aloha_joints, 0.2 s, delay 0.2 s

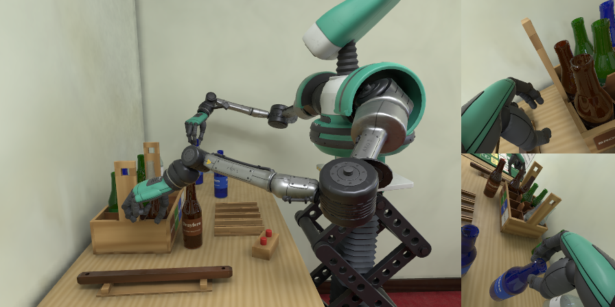R joints 43 64 -20 80 104 -79 -55, 522 -388 1004, 9 14 -99, 54 83 16, 20, tips 15 30 124, 24 65 125, 6 65 125, -10 41 58, -21 40 53. L joints 49 49 -50 99 36 -52 50, 612 192 914, 21 -19 -96, -98 -1 -21, 42, tips 15 -18 124, 24 -75 125, 6 -75 126, -10 -40 66, -21 -39 60. Torso joints 275. Base. Camera 418 922 1238, -3 -98 -21, -100 4 -1
[0.857, 0.848, -0.871, 1.725, 0.621, -0.915, 0.864, 0.44, 0.015, -0.018, 0.124, 0.024, -0.075, 0.125, 0.006, -0.075, 0.126, -0.010, -0.040, 0.066, -0.021, -0.039, 0.060, 0.747, 1.117, -0.343, 1.401, 1.810, -1.381, -0.968, 0.21, 0.015, 0.030, 0.124, 0.024, 0.065, 0.125, 0.006, 0.065, 0.125, -0.010, 0.041, 0.058, -0.021, 0.040, 0.053, 0.275, 0.000, 0.000, 0.000]

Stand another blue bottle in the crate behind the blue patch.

[0.855, 0.847, -0.873, 1.722, 0.620, -0.911, 0.864, 0.44, 0.015, -0.018, 0.124, 0.024, -0.075, 0.125, 0.006, -0.075, 0.126, -0.010, -0.040, 0.066, -0.022, -0.039, 0.059, 0.893, 1.024, -0.443, 1.577, 1.650, -1.324, -0.633, 0.05, 0.017, 0.052, 0.116, 0.022, 0.054, 0.122, 0.006, 0.054, 0.120, -0.011, 0.042, 0.056, -0.021, 0.041, 0.051, 0.276, 0.000, 0.000, 0.000]
